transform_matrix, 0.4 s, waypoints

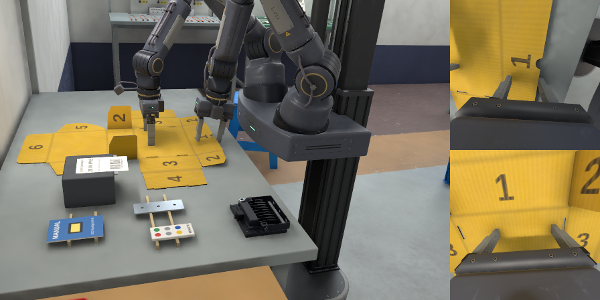R 487 -30 15, 1 0 -100, -1 -100 0, 110. L 313 42 23, 14 0 -99, -99 2 -14, 56. Base. Camera 622 1189 523, -28 -87 -41, -96 28 6
right matrix: 1.000 -0.007 0.006 0.487 -0.007 -1.000 0.000 -0.030 0.006 0.000 -1.000 0.015; gripper: 0.110
left matrix: -0.016 -0.990 0.143 0.313 -1.000 0.016 -0.003 0.042 0.001 -0.143 -0.990 0.023; gripper: 0.056
base: 0.000 0.000 0.000

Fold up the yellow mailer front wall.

right matrix: 1.000 -0.007 0.001 0.484 -0.007 -1.000 0.005 -0.031 0.001 -0.005 -1.000 0.007
left matrix: -0.018 -0.976 0.215 0.323 -1.000 0.017 -0.005 0.042 0.002 -0.216 -0.976 0.052
